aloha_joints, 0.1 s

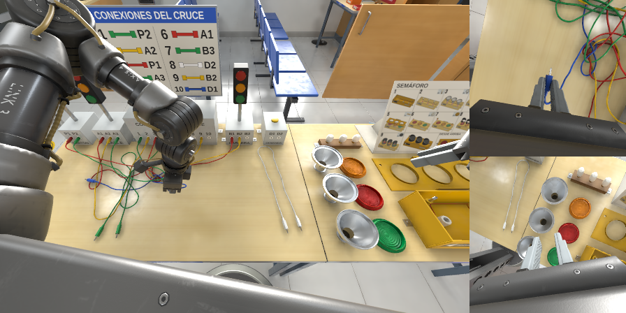R joints 144 71 -123 127 -69 19 -76, 439 -376 296, 30 30 -91, 71 -71 0, 26. L joints 109 19 -127 133 -71 3 121, 368 254 105, -8 29 -95, 97 25 0, 12. Torso joints 724. Base. Camera 125 12 614, 62 10 -78, 16 -99 0
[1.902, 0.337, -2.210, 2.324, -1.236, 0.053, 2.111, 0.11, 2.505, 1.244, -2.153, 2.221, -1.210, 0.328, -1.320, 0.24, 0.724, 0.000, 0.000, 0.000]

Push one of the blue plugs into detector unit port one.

[1.903, 0.338, -2.210, 2.326, -1.235, 0.052, 2.112, 0.00, 2.505, 1.244, -2.152, 2.222, -1.210, 0.327, -1.319, 0.24, 0.724, 0.000, 0.000, -0.112]
